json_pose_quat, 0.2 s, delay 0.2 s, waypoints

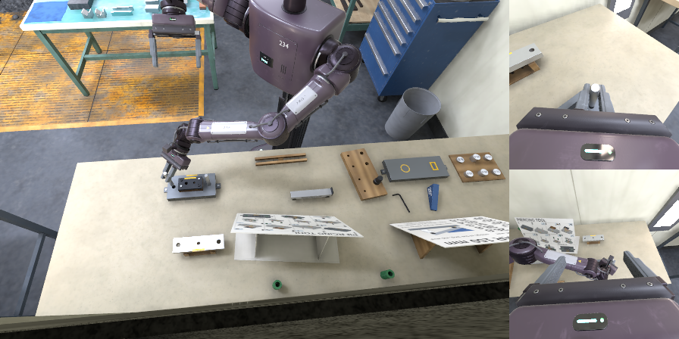R 451 -129 1414, 57 49 -65, 69 -72 6, 110. L 653 -130 980, 77 2 -63, 2 -100 0, 15. Base. Camera 791 434 1922, -37 -29 -88, -64 77 2
{"right": {"position": [0.451, -0.129, 1.414], "rotation": [0.128, -0.839, -0.351, -0.396], "gripper": 0.110}, "left": {"position": [0.653, -0.130, 0.980], "rotation": [0.006, -0.903, -0.009, -0.428], "gripper": 0.015}, "base": [0.000, 0.000, 0.000]}

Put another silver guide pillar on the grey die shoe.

{"right": {"position": [0.450, -0.128, 1.414], "rotation": [0.127, -0.839, -0.352, -0.396]}, "left": {"position": [0.652, -0.129, 0.969], "rotation": [0.009, -0.904, -0.012, -0.427], "gripper": 0.000}}
